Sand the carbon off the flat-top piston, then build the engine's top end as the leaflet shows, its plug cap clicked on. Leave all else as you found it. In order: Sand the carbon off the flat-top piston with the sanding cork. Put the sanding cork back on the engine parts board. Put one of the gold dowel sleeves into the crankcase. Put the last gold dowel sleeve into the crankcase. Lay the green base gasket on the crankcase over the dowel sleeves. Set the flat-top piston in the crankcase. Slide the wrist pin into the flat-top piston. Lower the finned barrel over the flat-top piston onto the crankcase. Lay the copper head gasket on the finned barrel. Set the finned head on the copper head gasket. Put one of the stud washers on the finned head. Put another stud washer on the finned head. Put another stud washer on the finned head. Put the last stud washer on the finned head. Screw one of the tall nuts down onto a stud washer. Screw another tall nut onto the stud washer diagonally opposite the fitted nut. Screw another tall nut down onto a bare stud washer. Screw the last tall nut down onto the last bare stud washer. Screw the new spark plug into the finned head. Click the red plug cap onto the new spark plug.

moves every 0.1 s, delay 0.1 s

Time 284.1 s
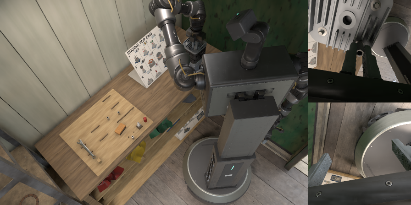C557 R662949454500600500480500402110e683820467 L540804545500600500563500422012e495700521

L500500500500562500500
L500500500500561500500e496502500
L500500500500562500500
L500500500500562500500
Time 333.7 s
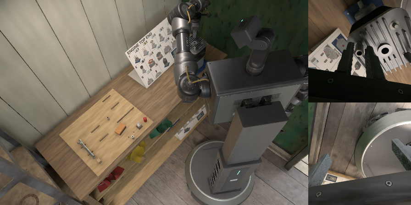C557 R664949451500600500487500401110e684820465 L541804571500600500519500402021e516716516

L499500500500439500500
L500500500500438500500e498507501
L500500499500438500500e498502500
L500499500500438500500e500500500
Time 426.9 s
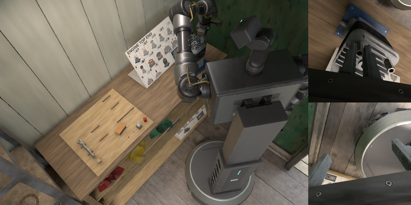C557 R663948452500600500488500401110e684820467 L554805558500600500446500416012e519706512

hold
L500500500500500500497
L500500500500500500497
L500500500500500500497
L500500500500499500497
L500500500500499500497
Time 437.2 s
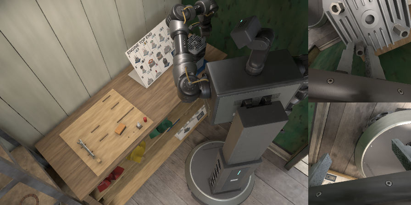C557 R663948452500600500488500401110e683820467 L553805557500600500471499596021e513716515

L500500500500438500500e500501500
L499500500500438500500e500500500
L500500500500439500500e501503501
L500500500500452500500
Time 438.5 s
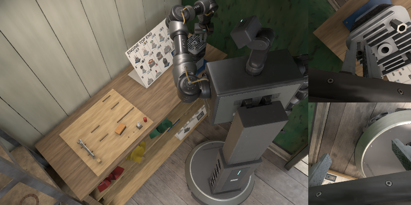C557 R663948452500600500488500401110e683820467 L553805558500600500400500507012e513718515

hold
L500500499500513500500
L500500499500536500500e504489498
L500500500500554500500
L500500500500561500500
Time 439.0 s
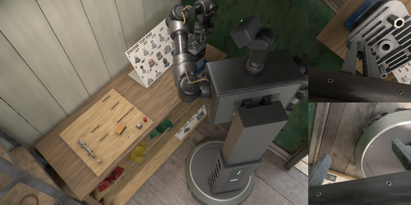C557 R663948452500600500488500401110e683820467 L553805558500600500407500538012e514715514

L500500499500561500500
L500500499500562500500e507484496
L500500499500561500500
L500500499501562500500
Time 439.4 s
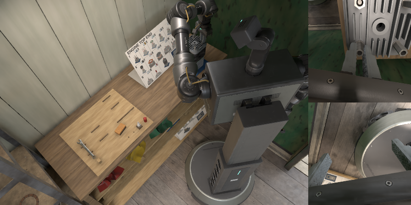C557 R663948452500600500488500401110e683820467 L553805558500600500469500595012e516709513

L500500499501562500500e502496499
L500500499500562500500e501500500
L500500499500561500500e500501500
L500500499501562500500e500500500
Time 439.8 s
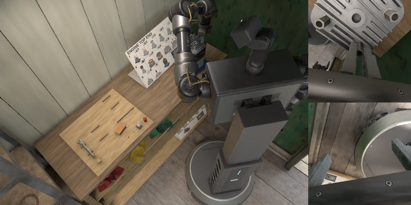C557 R663948452500600500488500401110e684820467 L553805558500600500553500585012e517708513

L500500499501561500500e499502501
L500500499500561500500
L500500499500562500500e501499500
L500500499501561500500e498502501
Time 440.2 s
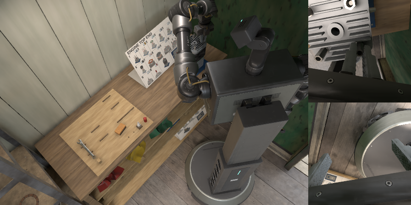C557 R663948452500600500488500401110e683820467 L553805558500600500599500514012e518707513

L500500499501561500500e497502501
L500500499500561500500e499501500
L500500499500552500500e499501500
L500500499500538500500
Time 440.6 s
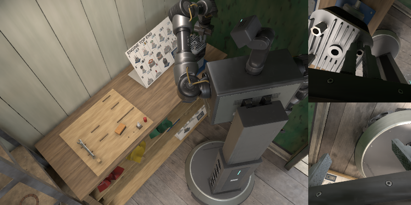C557 R663949452500600500488500401110e683820467 L553805558500600500575500434012e517708513

L500500499500526500500
L500500499500521500500e498501500
L500500499500520500500
L500500499500520500500
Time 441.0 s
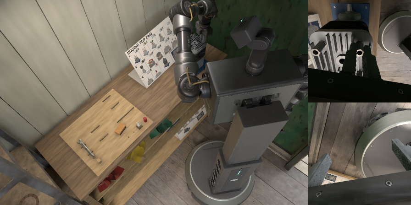C557 R663949452500600500488500401110e683820467 L553805558500600500546500411012e518708513

L500500499500521500500
L500500499500521500500e498503501
L500500499500521500500
L500500499500521500500
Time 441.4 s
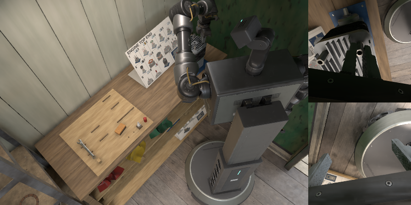C557 R663949452500600500488500401110e683820467 L553805558500600500519500402012e517708513

L500500499500519500500
L500500499500514500500e498501500
L500500499500510500500
L500500499500508500500e497504501
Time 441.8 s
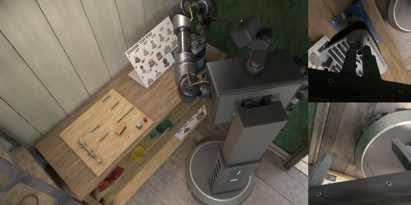C557 R663949452500600500488500401110e684820467 L553805558500600500497500400012e518708513

L500500499500508500500
L500500499500509500500
L500500499500499500500
hold
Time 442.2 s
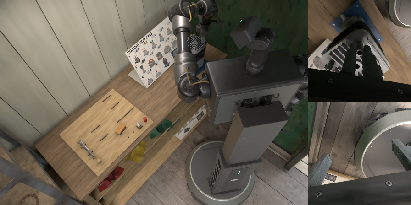C557 R663948452500600500488500401110e684820467 L553805558500600500489500401012e517708513

hold
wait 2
L500500499500499500522
hold
hold
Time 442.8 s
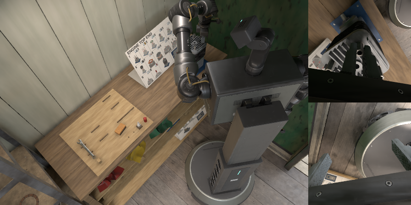C557 R663948452500600500488500401110e684820467 L553805558500600500492500400012e517708513

hold
L500499501500499500500
hold
L500497500
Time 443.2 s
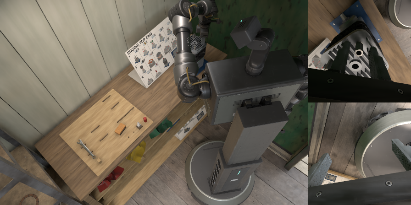C557 R663948452500600500488500401110e684820467 L554805558499600500493500400034e517708513

L499488500
L497477497500498500500
L490469490500492500500
L480470481500485500500
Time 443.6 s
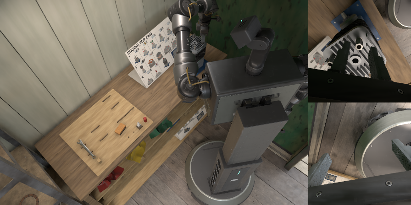C557 R663949452500600500488500401110e684820467 L553799557499600500495500400034e517705512

L467486471500480500500
L458504463500477500500
L455515461500475500500
L455518461500473500500e445508488
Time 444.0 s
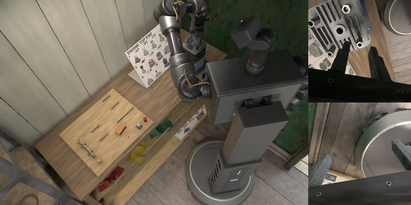C557 R663948452500600500488500401110e684820467 L537796542499600501528501404034e494700506

L457519461499473500500e449509486
L459519460499473500500e452511484
L458520460499472500500e453513482
L457520461500473500500
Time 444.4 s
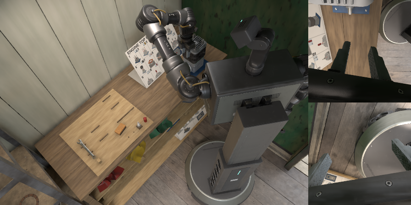C557 R663949452500600500488500401110e684820467 L523803527499600500559501419034e478703501

L458523463500474500500
L462527466500477500500
L471530473499481500500
L481530482499485500500e479529491
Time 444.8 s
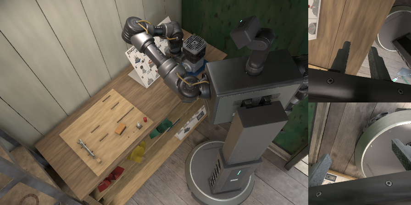C557 R663948452500600500488500401110e684820467 L507813512500600501583501445034e460711492

L490526491500489500500e487529496
L496520496500493500500
hold
L500503500
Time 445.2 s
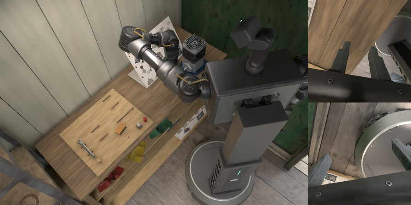C557 R663948452500600500488500401110e684820467 L503823508500600500590500457034e454722489

hold
hold
hold
B500500507
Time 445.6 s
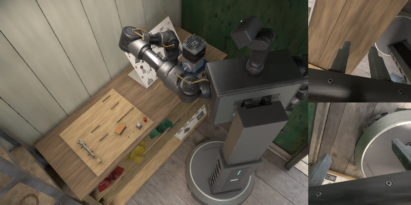C557 R663948452500600500488500401110e684820467 L503823508500600500590500457034e454722489

B500500523
B500500540
L498500499 B500500547
R499499500 B500500541
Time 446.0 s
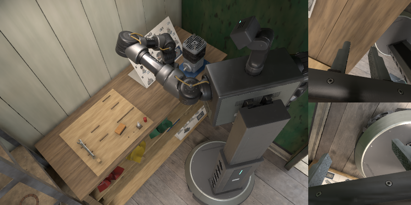C557 R659949459500600500498500400110e678820476 L495823500500600500594500465034e448722476

B500500524
hold
L504499502
L503499501
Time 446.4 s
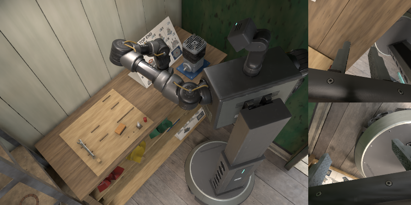C557 R657948462500600500502500400110e675820480 L491823495500600500595500470034e445722470

hold
hold
hold
hold
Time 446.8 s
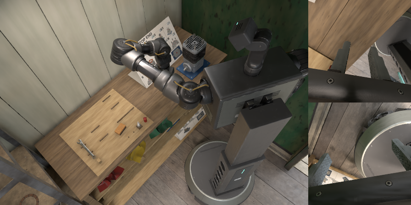C557 R657948462500600500502500400110e676820480 L491823495500600500595500469034e445722470

hold
L497491498500497500500
L490485495500493500500
L475496486500486500500
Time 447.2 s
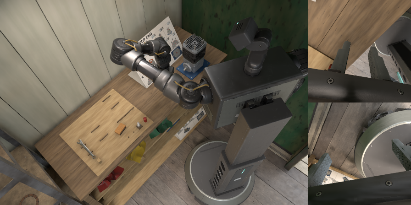C557 R657948462500600500502500400110e676820480 L490819495500600500596500474034e444720468

L463514476500481500500
L457526470500477500500e467526454
L456530466500474500500e469530449
L457528462500472500500
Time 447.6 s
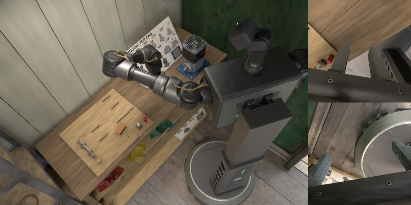C557 R657948462500600500502500400110e675820480 L476826485500600500600500500034e435726455

L459525457500471500500e475526437
L461519454500471500500e480522431
L462515450500471501500
L465510448500472501500
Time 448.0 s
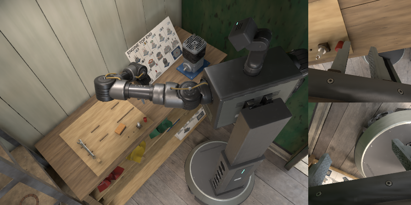C557 R657948462500600500502500400110e676820480 L458836464500600500590500544034e425737422

L468508447500473500500
L476511453500477500500
L482516461500482500500
L490518476500488500500
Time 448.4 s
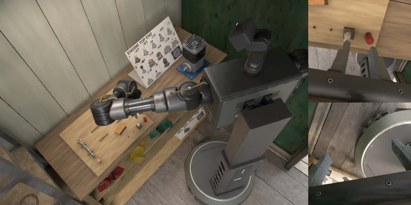C557 R657948462500600500502500400110e676820480 L448841444500600500570500572034e426740397

L495517490500492500500
L499511498
hold
L501500501
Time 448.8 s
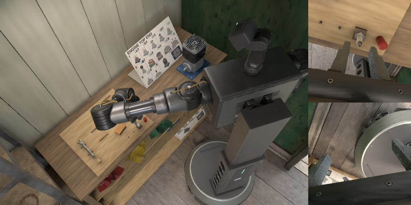C557 R657948462500600500502500400110e676820480 L447846441500600500565500576034e426741395

hold
hold
L499509501500503500500
L499518501500506501500
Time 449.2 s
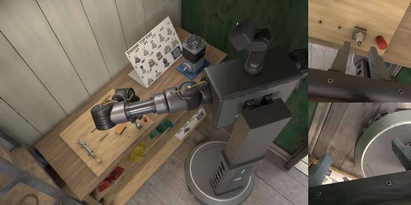C557 R657948462500600500502500400110e676820480 L447847441500600501566499575034e426741396

L499526500500506501500
L500528500500504500500
L500522499
L500515499e501508506
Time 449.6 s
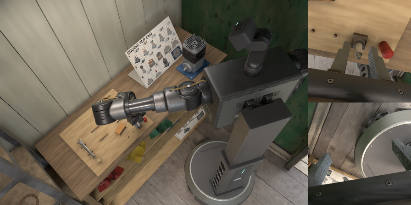C557 R657948462500600500502500400110e676820480 L447858441500600500570500571034e425744403

L500507500
hold
hold
hold
L500500500500500500482
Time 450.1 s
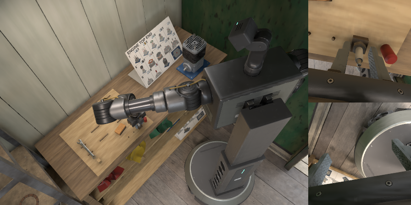C557 R657948462500600500502500400110e675820480 L447859441500600500570500571034e426745403

hold
hold
hold
L500498500
